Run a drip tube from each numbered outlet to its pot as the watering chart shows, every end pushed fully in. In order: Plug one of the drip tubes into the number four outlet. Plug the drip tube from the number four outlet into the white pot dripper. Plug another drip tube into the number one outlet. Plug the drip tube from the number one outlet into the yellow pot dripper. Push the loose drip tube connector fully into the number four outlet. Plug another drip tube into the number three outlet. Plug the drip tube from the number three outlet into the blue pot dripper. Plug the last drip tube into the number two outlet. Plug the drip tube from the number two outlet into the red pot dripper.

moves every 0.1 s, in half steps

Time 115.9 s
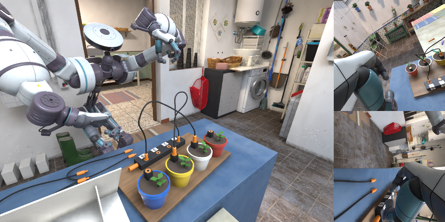C523 R451590383565574484529496595010t524537633i526580635m509555593e341477416 L504524454515598490419518555016t524468633i526416636m509446593e520498579

R469506498507460539500e561502491
R470506497504460540500e553512487
R472508498501460540500e550518484
R473508499500462538500e546520483
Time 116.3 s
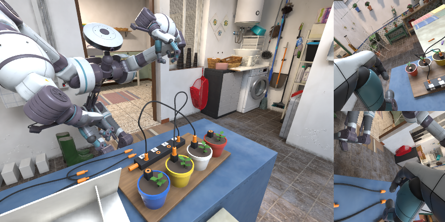C523 R444590382546589500503498600010t524537633i526580635m509555593e350478414 L504524454515598490419518555016t524468633i526416636m509446593e520498579

R472510501497462538500e543520483
R470512502495462537500e541522483
R469514501493460537500e539524485
R468518502490460537500e535524486
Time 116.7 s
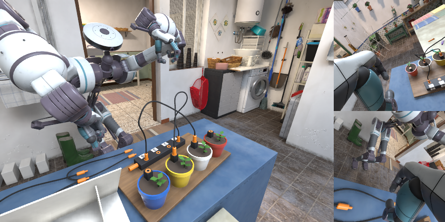C523 R436592383524597506477499597010t524537633i526580635m509555593e357482411 L504524454515598490419518555016t524468633i526416636m509446593e520498579

R465522502488460536500e529524486
R462530505487462534500e521526484
R458546504488470527500e501538476
R458562504491478519500e485550469
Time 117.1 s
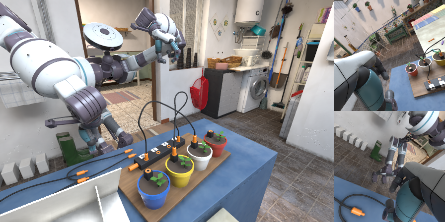C523 R428598383503600501455500589010t524537633i526580635m509555593e360487408 L504524455515598490419518555016t524468633i526416636m509446593e520498579

R470564502495488511500e488546472
R486552500
R500530500
hold
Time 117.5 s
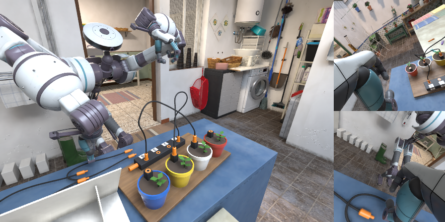C523 R424607383499600500452500588010t524537633i526580635m509555593e359494404 L504524454515598490419518555016t524468633i526416636m509446593e520498579

R501500501
hold
hold
hold
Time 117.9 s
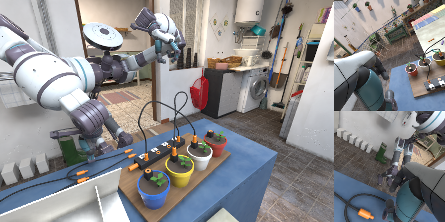C523 R424607384500600500452500588010t524537633i526580635m509555593e359494404 L504524454515598490419518555016t524468633i526416636m509446593e520498579

hold
R501504499
R501508499
R501512496
R501512496
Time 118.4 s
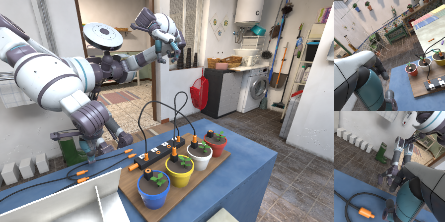C523 R425608383500600500452500588010t524537633i526580635m509555593e360495404 L504524454515598490419518555016t524468633i526416636m509446593e520498579

R501512496
R501512499
R501512499
R501510499
